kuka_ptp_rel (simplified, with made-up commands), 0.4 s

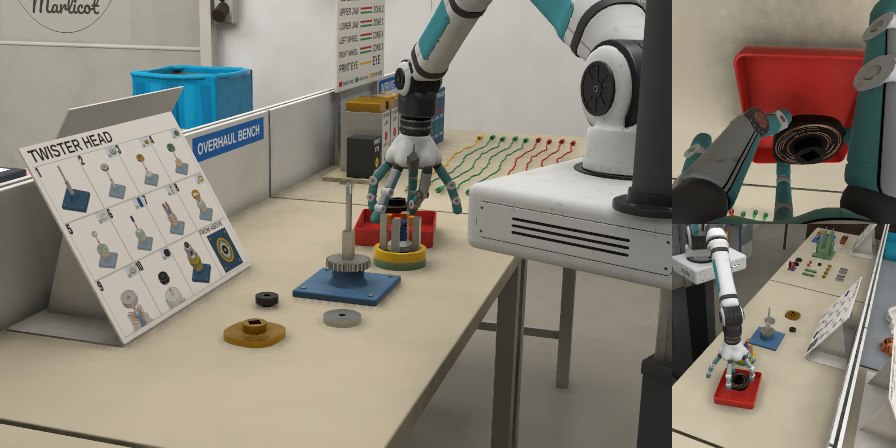R joints 27 53 77 1 47 -11, 648 -292 62, 6 -2 -100, 96 -29 6, 85, tips 0 -1 145, 100 -32 140, 45 60 147, -45 60 147, -89 -29 145. Torso joints 745. Camera -504 1169 490, 66 -71 -24, -73 -68 1

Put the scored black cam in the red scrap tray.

PTP_REL {A1 0.00, A2 2.94, A3 -0.62, A4 0.37, A5 -2.51, A6 -0.27}
GRIP(69.9)
